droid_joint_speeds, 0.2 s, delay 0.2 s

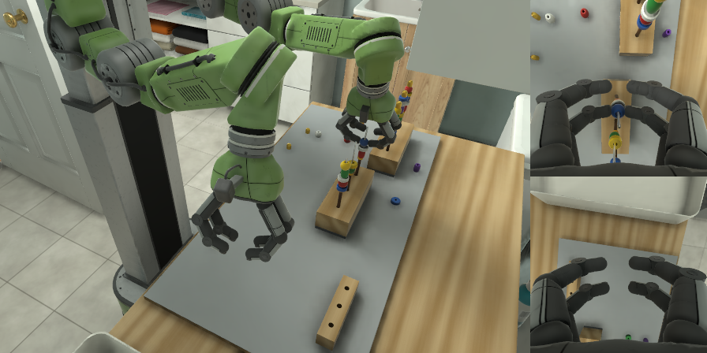R joints 14 -12 85 42 112 134 -80, 513 -386 208, 6 -33 -94, -98 -18 0, 24, tips 18 -21 130, 18 20 131, -18 20 130, -18 -20 130. L joints -24 19 59 22 112 136 -31, 572 58 150, 0 30 -95, 100 0 0, 16, tips 18 16 131, 18 -16 131, -18 -16 130, -18 15 130. Torso joints 793. Base. Camera 713 -689 649, -36 68 -64, 88 47 0

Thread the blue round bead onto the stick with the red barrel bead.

[0.00, 0.01, 0.00, 0.00, 0.00, 0.00, 0.00, 0.81, 0.000, 0.000, 0.000, 0.000, 0.000, 0.000, 0.000, 0.000, 0.000, 0.000, 0.000, 0.000, 0.00, 0.00, -0.01, 0.00, 0.01, -0.01, 0.00, 0.81, 0.000, 0.000, 0.000, 0.000, 0.000, 0.000, 0.000, -0.006, 0.005, 0.000, 0.015, 0.006, 0.000, 0.000, 0.000, 0.00]
